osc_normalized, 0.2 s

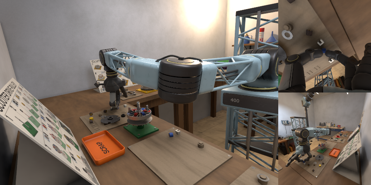R 468 -562 17, -8 -7 -99, -75 -65 11, 5, tips 0 -17 158, 30 123 158, 0 11 160, -30 124 157. Base. Camera 950 187 321, -64 -73 -26, -73 67 -9

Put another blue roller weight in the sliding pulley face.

[0.001, 0.004, 0.046, 0.000, 0.000, 0.000, 1.00, 0.000, 0.016, -0.006, 0.000, -0.028, 0.022, 0.000, -0.018, -0.011, 0.000, -0.031, 0.025, 0.000, 0.000, 0.000]
